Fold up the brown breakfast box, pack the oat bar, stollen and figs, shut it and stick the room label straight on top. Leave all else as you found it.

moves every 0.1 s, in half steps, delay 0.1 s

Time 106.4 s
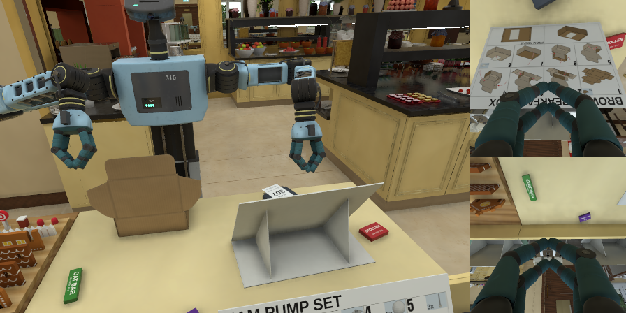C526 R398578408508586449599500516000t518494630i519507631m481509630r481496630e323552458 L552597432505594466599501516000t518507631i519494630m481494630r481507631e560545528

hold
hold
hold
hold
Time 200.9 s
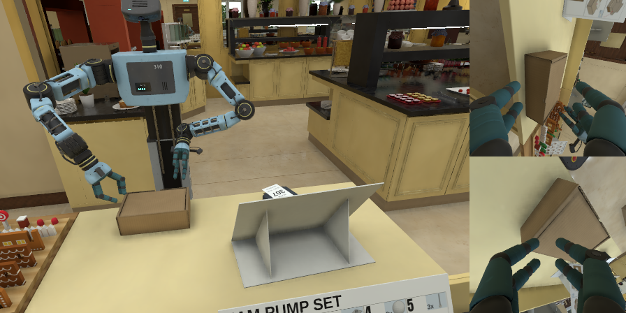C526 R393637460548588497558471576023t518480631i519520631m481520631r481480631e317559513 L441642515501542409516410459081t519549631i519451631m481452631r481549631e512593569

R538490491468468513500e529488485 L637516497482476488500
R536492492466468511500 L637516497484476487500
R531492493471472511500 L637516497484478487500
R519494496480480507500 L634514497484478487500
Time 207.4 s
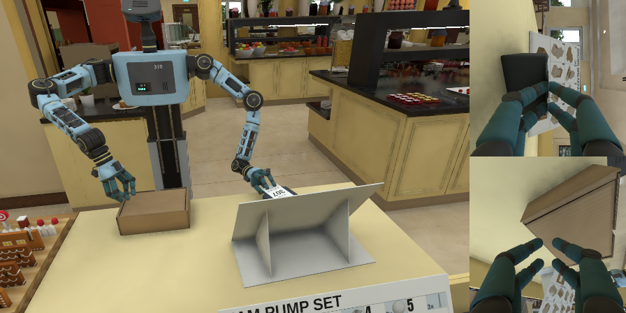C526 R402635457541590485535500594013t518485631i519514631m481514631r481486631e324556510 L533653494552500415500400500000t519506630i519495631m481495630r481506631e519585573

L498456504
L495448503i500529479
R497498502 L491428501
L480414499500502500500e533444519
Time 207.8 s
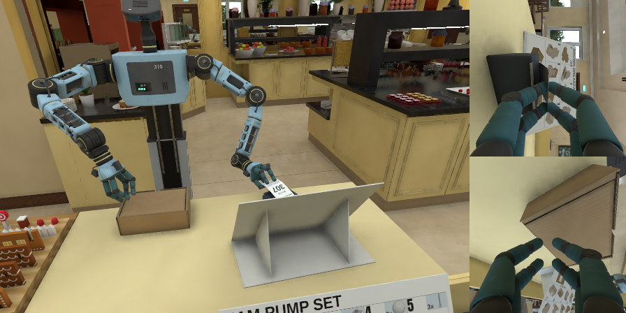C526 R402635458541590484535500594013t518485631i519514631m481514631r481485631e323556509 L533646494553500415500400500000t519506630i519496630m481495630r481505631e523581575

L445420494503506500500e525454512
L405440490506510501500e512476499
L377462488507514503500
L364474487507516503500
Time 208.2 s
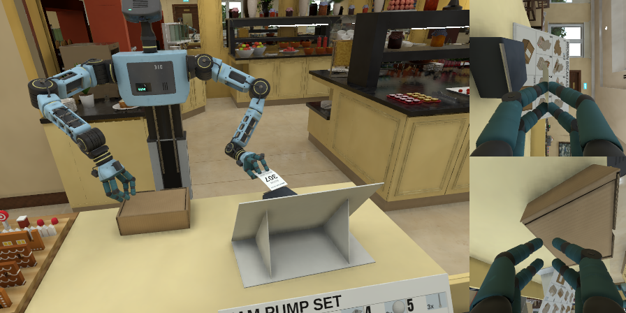C526 R402635458541590484535500594013t518485631i519514631m481514631r481485631e323556510 L522634493550503413501400497000t519506630i519496630m481495630r481505631e527573578

L359484486507516503500
L359488486508516501500
L359492486509516503500
L360494488509516503500e464538455
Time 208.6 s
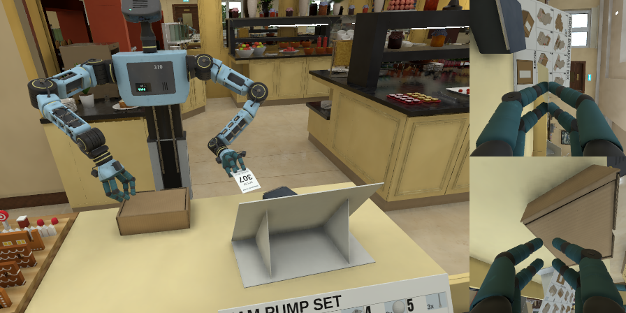C526 R402635458541590484535500594013t518485631i519514631m481514631r481485631e323556510 L499631490542508410502400492000t519506630i519496630m481495630r481505631e525577574

L360496488509516503500e459540451
L360496488509516503500e452542448
L360496488509516503500e446546450
L359496486509516503500e440546449
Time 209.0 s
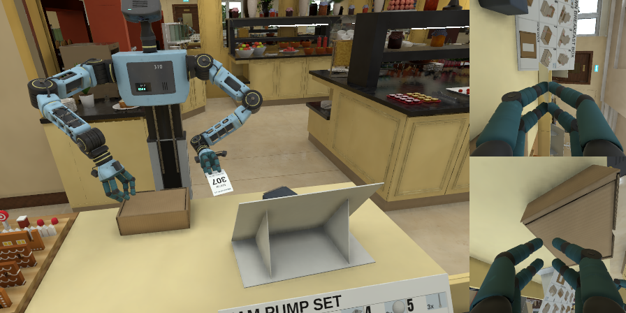C526 R402635458541590484535500594013t518485631i519514631m481514631r481485631e323556510 L475631488534515407503401486000t519506630i519496630m481495630r481505631e518584567

L362498487509514503500e433544449
L362498487508516504500e427540451
L362498487509516503500e422536452
L360498488509516503500e418534455
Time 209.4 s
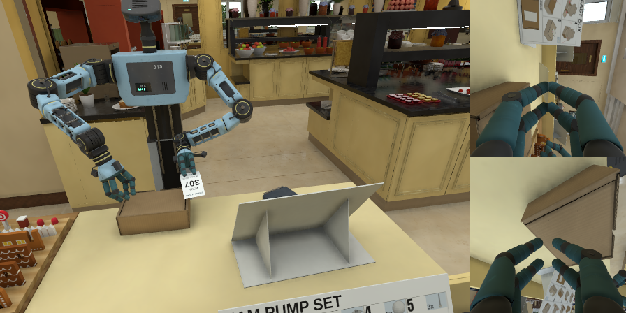C526 R402635457541590484535500594013t518485631i519514631m481514631r481485631e323556510 L451631485526520405504402480000t519506630i519496630m481495630r481505631e507592558

L360502488509516503500e413532459
L363508488511516505500e409528464
L374512490509514503500e412522468
L389512492508512504500
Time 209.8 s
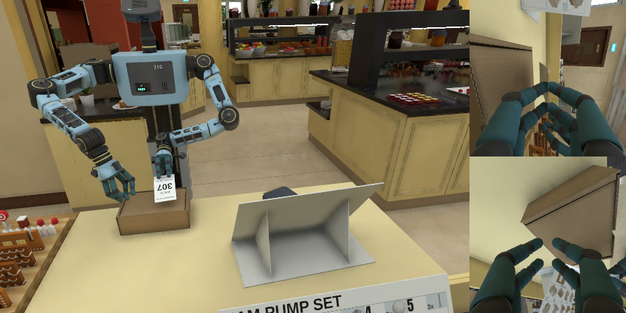C526 R402635457541590484535500594013t518485631i519514631m481514631r481485631e323556510 L427632482517526405504403474000t519506630i519496630m481495630r481505631e492598551

L428508494
L464504498504506502500
hold
hold
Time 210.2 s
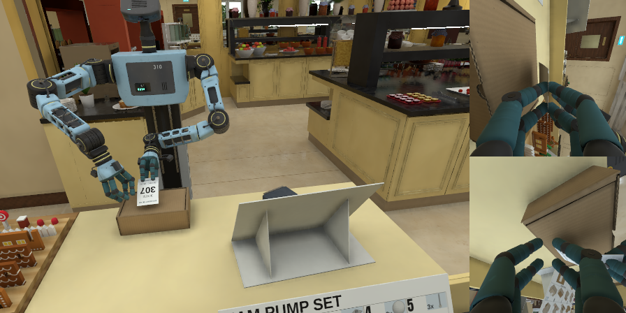C526 R402635457541590484535500594013t518485631i519514631m481514631r481485631e323556510 L415634481513529405504404471000t519506630i519496630m481495630r481505631e481600548

Lt500482489
hold
hold
hold
L502500503
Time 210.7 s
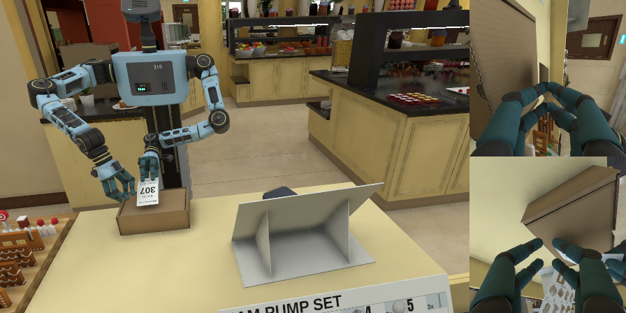C526 R402635457541590484535500594013t518485631i519514631m481514631r481485631e323556510 L415634481512529405504404471000t519506629i519496630m481495630r481505631e482600547

L504500502
hold
hold
hold
R523498508 L502504499
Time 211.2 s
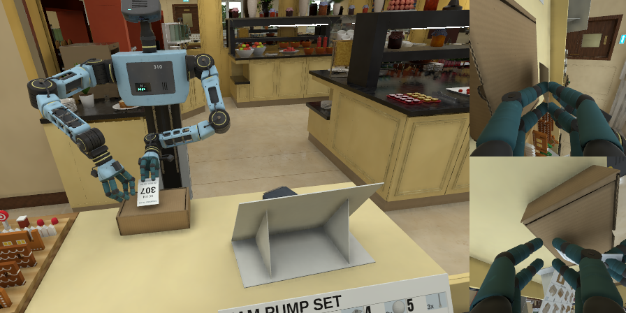C526 R402635458541590484535500594013t518485631i519514631m481514631r481485631e323556510 L416634481512529405504404471000t519506629i519496630m481495630r481505631e482600548

R541498513 L501512494
R549500515 L503518493
R545504512 L502522496
R537506508 L502524499
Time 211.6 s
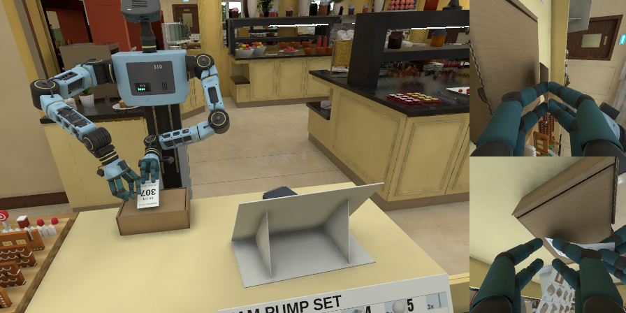C526 R408635459541590485535500594013t518485631i519514631m481514631r481485631e327556508 L416636480512529405504404471000t519506629i519496630m481495630r481505631e481600548

R532506507 L501526502503500500500
R532508507 L502526506514500502500
R535510508 L500524510527500503500
R535512508 L499522513538500505500
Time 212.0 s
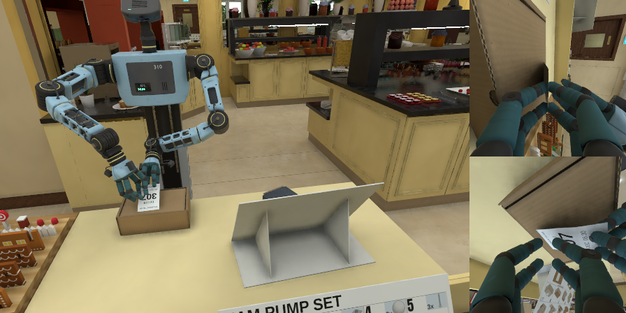C526 R414637460541590485535500594013t518485631i519514631m481514631r481485631e331558507 L416641480512533406504406467000t519506629i519496630m481495630r481505631e481601548

R533512506 L499520513541500506500
R523508506 L499512508529500504500
hold
Lt499482490
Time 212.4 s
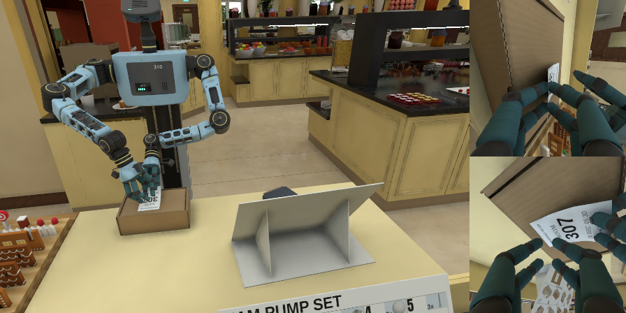C526 R419639460541590485535500594013t518485631i519514631m481514631r481485631e336559507 L416644482511551415507414449000t519506629i519496630m481495630r481505631e482600548

R500500503
hold
hold
R511514505
R521530505
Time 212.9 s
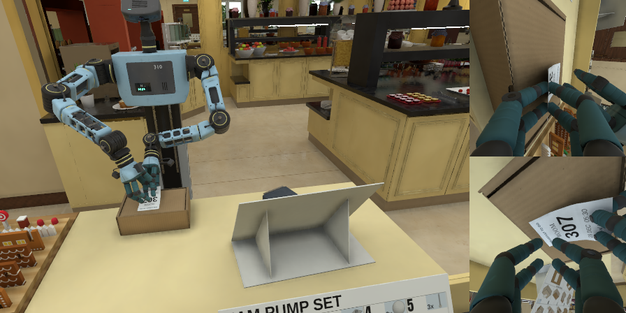C526 R419639460541590484535500594013t518485631i519514631m481514631r481485631e336560507 L416644482511552416507415448000t518506630i519496630m481495630r481505631e482600548

R521536505e532518500
R512532504 L503500500
R505528504 L502500499
R500524503
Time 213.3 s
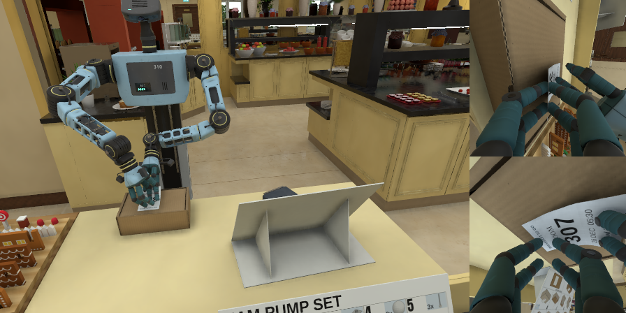C526 R422644461541590485535500594013t518485631i519514631m481514631r481485631e340562507 L416644482511552416507415448000t518506630i519496630m481495630r481505631e482600548

R500520503 L499498498
hold
R500518503
Rt501500501
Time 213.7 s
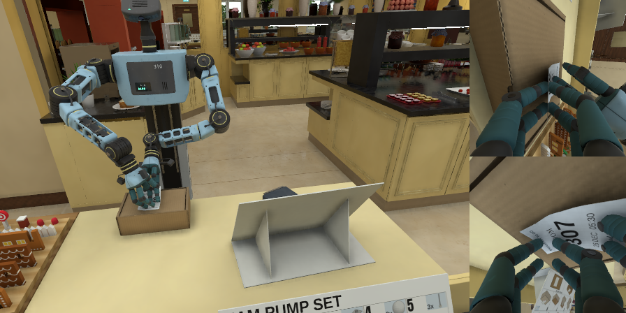C526 R422645461541590484535501594013t518486631i519514631m481514631r481485631e341563507 L416644482511552415507415448000t518506629i519496630m481495630r481505631e482600548

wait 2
Rt502499501
Li500530478
L500500497r500468476
hold
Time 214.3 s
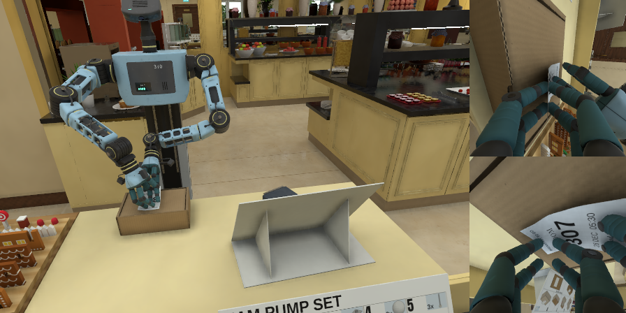C526 R422645461541590484535501594012t518486631i519515631m481514631r481485631e341563507 L416644482511552415507415448000t518506629i519496630m481495630r481505631e482600548

L499502496t500483491
hold
hold
Ri500500501
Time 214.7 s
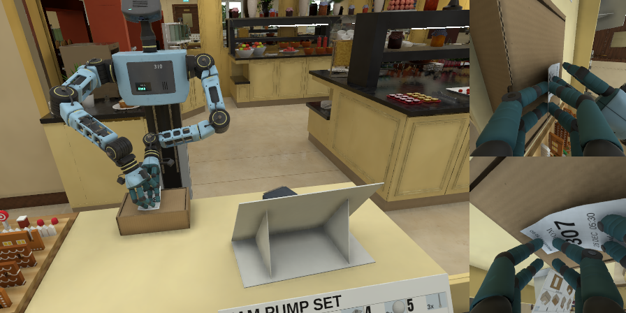C526 R422645461541590484535501594012t518486631i519514631m481514631r481485631e342563507 L416644482511552415507415448000t519506630i519496630m481495630r481505631e482600548

Rt502498502
R500518503 L500500497t500491496i500516491m500516491r500482490
Rt503498502 Lt499500500i500501500m500501500r500499500
Lt500502500i500498500m500498500r500502500
L500500497t500504500i500496500m500496500r500504500
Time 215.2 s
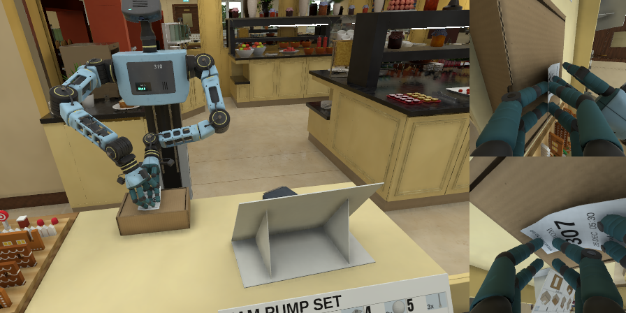C526 R422645461541590484535501594012t518486631i519514631m481514631r481485631e342563507 L416644482511552415507415448000t518506630i519495631m481494631r481506631e482600548

L500500497t500504499r500504499
Lt500502500i500497500
Li500498500
Rt502496501 Lt500499500i500498500
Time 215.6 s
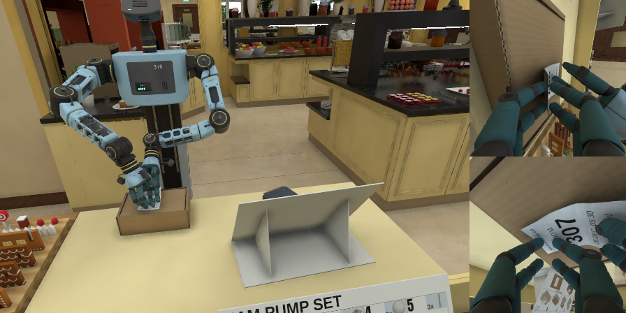C526 R422645461541590483535501594012t519487631i519514631m481514631r481485631e342563507 L416644481511552415507415448003t518511629i519491631m481491631r481510631e482600548

hold
L500498500
L498498501
Rt501497502 L499498506
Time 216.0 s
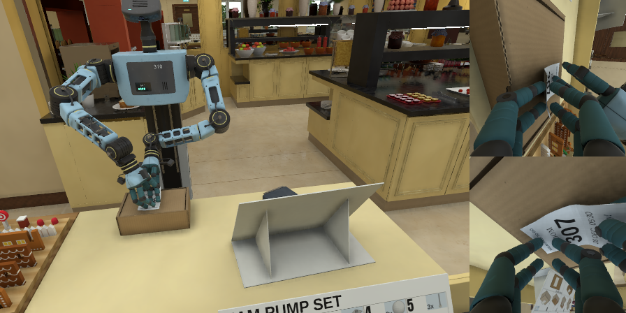C526 R422645461541590484535501594012t519486631i519514631m481514631r481485631e342563507 L416644481511552415507415448004t518510630i519490631m481490631r481511630e482600548

L499498508
L498498511
Rt501496502i500501500 L498498514i500501499
L497498517
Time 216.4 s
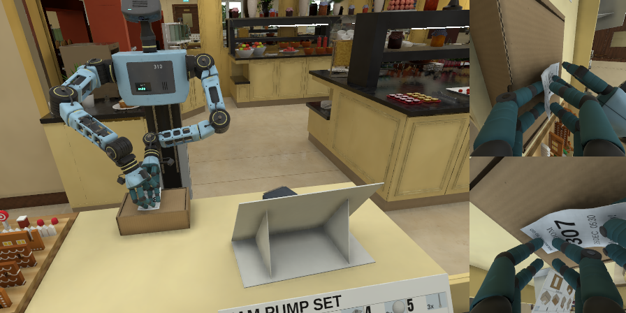C526 R422645461541590484535501594012t519486631i519514631m481514631r481485631e342563507 L416644482511552415507415448005t518510630i519488631m481490631r481511630e482600548

L498498518i500503498
L498498521i500504497
Rt501494503 L498496526
L499496527i500505497
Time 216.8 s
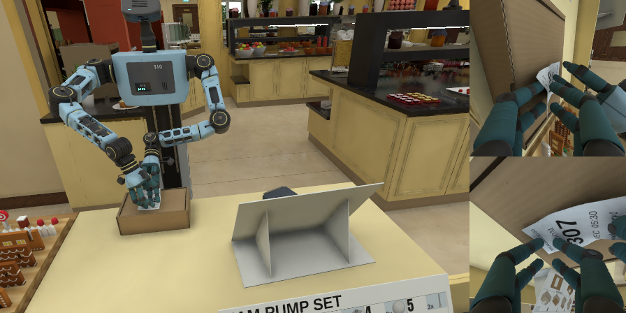C526 R422645461541590484535501594011t519487630i519515631m481514631r481485631e341563507 L415644483511552415507415448006t518510630i519487632m481490631r481511630e482600549

L499496527
Rt501491503 L498498528503500500500i500505497
L498498526
Rt501489504i500499501 L498496521i500506496
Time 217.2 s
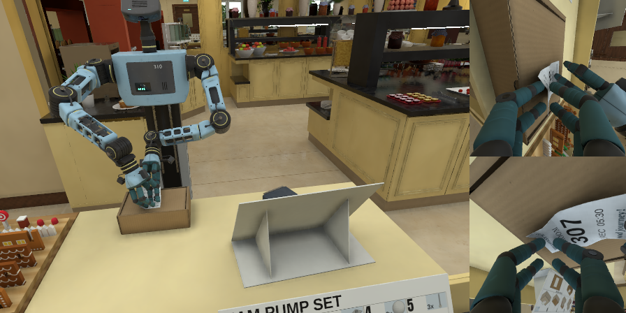C526 R422645461541590484535500594010t519489630i519515631m481514631r481485631e341563507 L415643487510552415507415448006t518510630i519488631m481490631r481511630e483601550

Rt501489504 Lt500501501i500501499m500498500r500501501
Lt500502501i500496502m500497500
Rt501490503 Lt500502501r500502500
Rt501489503 Lt500502501i500496502r500501500
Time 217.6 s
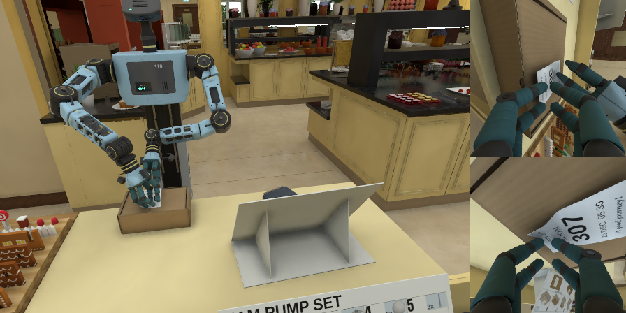C526 R422645461540590484535501594010t519487631i519513631m481514631r481485631e342563507 L415643490510553416507415448003t518511630i519491629m481489631r481512631e483601550

Lm500499500
Ri500502501
Rt500489504 Lt500501500i500499500
Ri500503501
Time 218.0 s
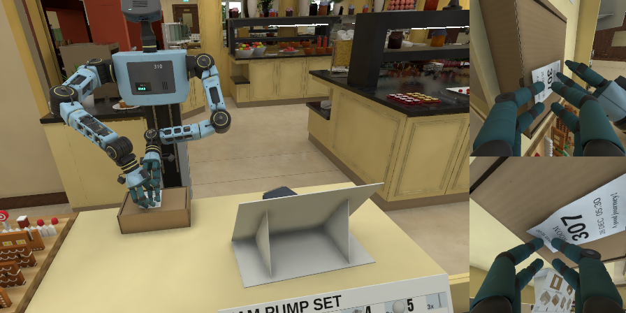C526 R422645461540590484535501594010t519487631i519513631m481514631r481485631e342563507 L415643489510553416507415448008t518512631i519488631m481487631r481513631e483601550

Rt500488504 L500500500499500498500
L500494517486498498500
Rt501488503i500504501 L501484536473498497500
L506476554463498496500
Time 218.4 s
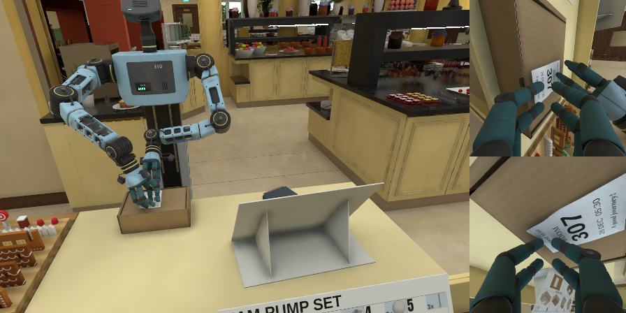C526 R422645461540590484535501593010t518487631i519513631m481514631r481485631e342563507 L415642490511551415506414449010t518513631i519487631m481487631r481513631e483602550

R500516500t501487503 L516474562462498495500
R501502509502498499500 L545476561471498496500e535500519
R502486520i500505501 L576480557481498497500
R500480539 L601482551
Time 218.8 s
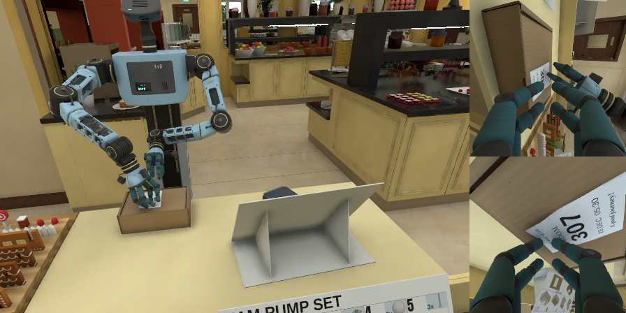C526 R422645462540590484535501594014t518485631i519514631m481514631r481485631e341563507 L417638500513533406504406467010t518513631i519487631m481487631r481513631e485603554

R497480558t501497502i500499500 L612484549
R494492565t500508499 L606484548
R494506555t499510497 L593486542
R497522534t499508497e498504501 L564490529
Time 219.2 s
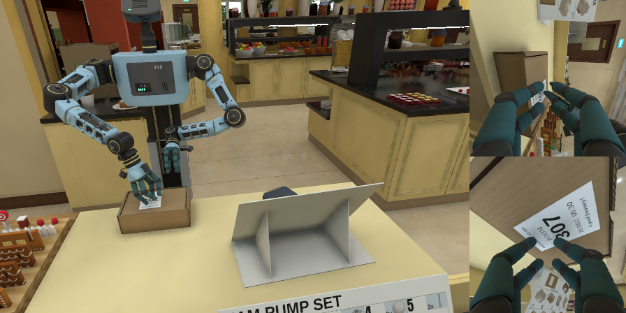C526 R422643469541590484535500594023t519477634i519516632m481514631r481485631e337560507 L435635508513530405504404471010t518513631i519487631m481487631r481513631e501598560

R499530516e506508501
R499524506
L501500502
R497514502i500499500
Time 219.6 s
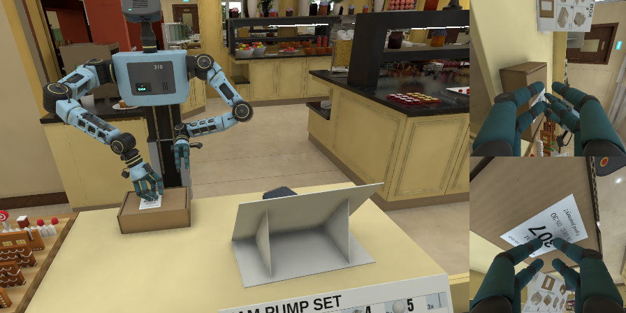C526 R422645473541590484535500594014t518485631i519515631m481514631r481485631e336560507 L443634511513529405504404471010t518513631i519487631m481487631r481513631e508594563

R497512502
R497498507t501501501
R496480515
R494476536
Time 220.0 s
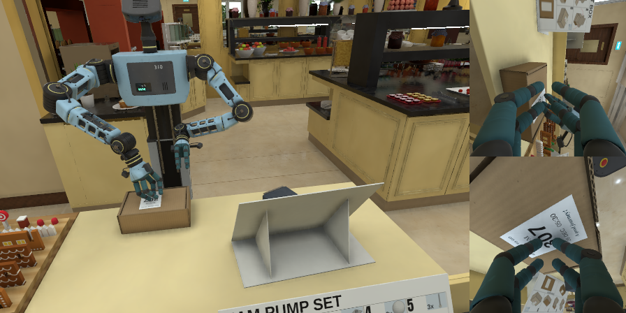C526 R421645473541590485535500594013t518485631i519514631m481514631r481485631e336560507 L443634511514529405504404471010t518513631i519487631m481487631r481513631e508595563

R492480555
R492502555
R495520535
R499528516
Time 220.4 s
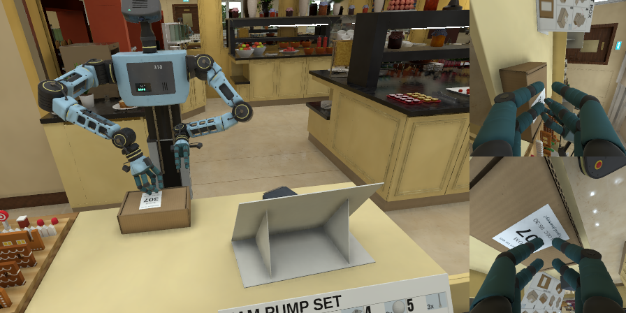C526 R420643481541590484535500594012t519486632i519514631m481514631r481485631e333558507 L443634511514529405504404471010t518513631i519487631m481487631r481513631e508595563

R499526506
R500516503
Rt500499500
R500506503i500501500
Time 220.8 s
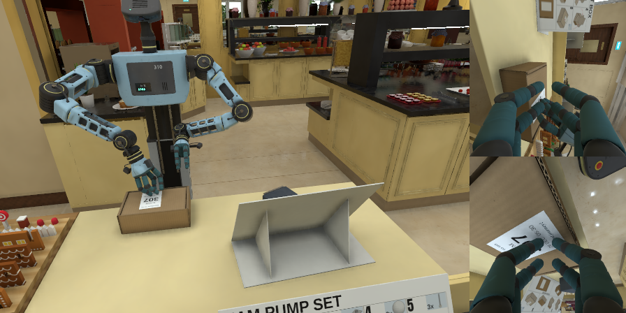C526 R420646482541590484535501594011t518487631i519514631m481514631r481485631e333559507 L443634511514529405504404471010t518513631i519487631m481487631r481513631e508595563

R498492504t500499500i500501500
R486462505
R469428507t501499500e457454505
R434422514e427448517
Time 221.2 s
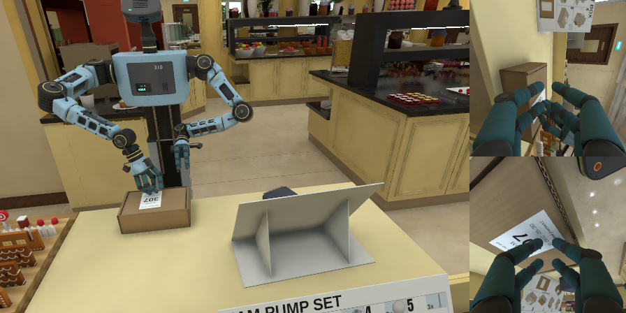C526 R419643482541590485535500594013t518486631i519514631m481514631r481485631e332558507 L443634511514529405504404471010t518513631i519487631m481487631r481513631e508595563

R404434520e401450533
R381452525e389464548
R375460524t500501500e386470560
R381466522e395476566
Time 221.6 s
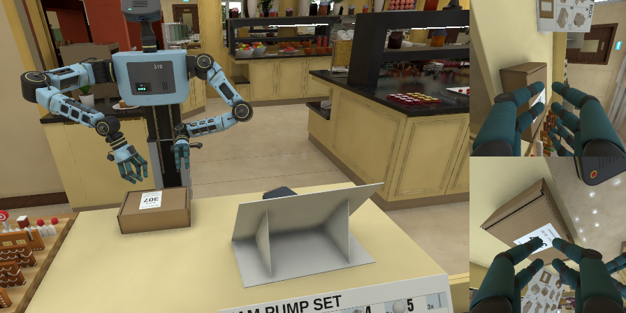C526 R403632485541590484535501594013t519485631i519514631m481514631r481485631e317550512 L443634511513529405504404471010t518513631i519487631m481487631r481513631e508594563

R397470520
R431478516
R464490511
hold
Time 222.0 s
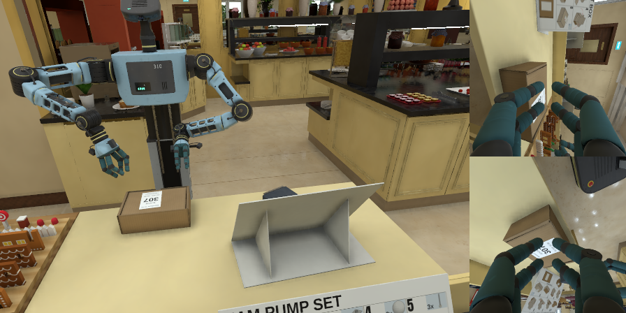C526 R387627488541590484535500594012t519486631i519514631m481514631r481485631e301547523 L442634511514529405504404471010t518513631i519487631m481487631r481513631e508594563

hold
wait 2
R500498503
hold
L501500504
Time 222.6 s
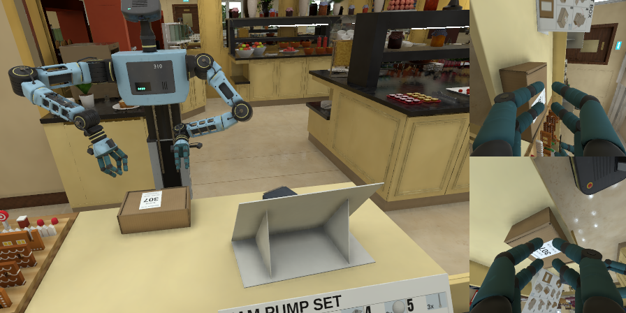C526 R386627488541590485535500594012t519486631i519514631m481514631r481485631e300547524 L442634511514529405504404471010t518513631i519487631m481487631r481513631e508594563

L502500506
hold
hold
hold
hold
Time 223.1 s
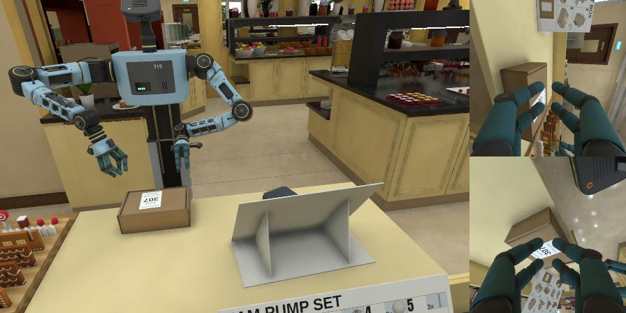C526 R386627488541590485535500594012t519486631i519514631m481514631r481485631e300547524 L443634512514529405504404471010t518513631i519487631m481487631r481513631e508594564

hold
hold
hold
hold
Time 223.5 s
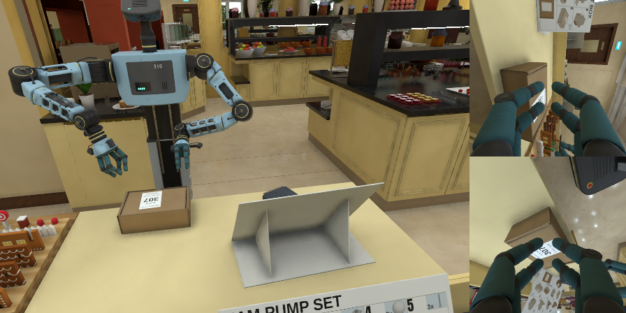C526 R386627488541590485535500594012t519486631i519514631m481514631r481485631e300547524 L443634512514529405504404471010t518513631i519487631m481487631r481513631e508594564

hold
hold
hold
hold
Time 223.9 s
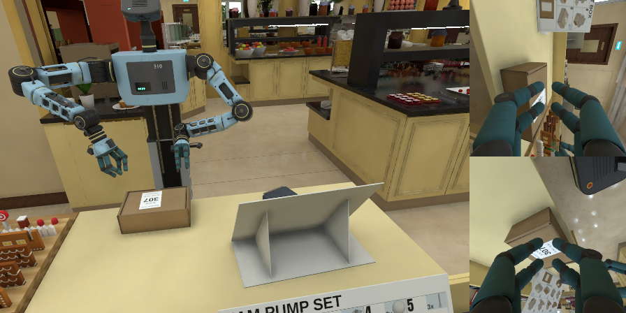C526 R386627488541590485535500594012t519486631i519514631m481514631r481485631e300547524 L443634512514529405504404471010t518513631i519487631m481487631r481513631e508594564

done
